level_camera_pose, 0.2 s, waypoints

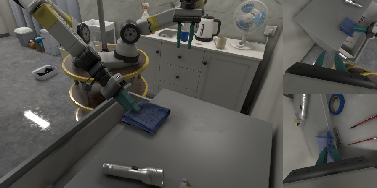R -26 453 552, 67 61 -42, -52 79 33, 21. L 184 281 782, -6 92 -38, -99 0 15, 36. Camera 654, 0 56 83, 100 0 0
R494613388567561458448579533021 L546570446494592462401500515036

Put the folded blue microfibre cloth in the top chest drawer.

L550569448494594466402500518036
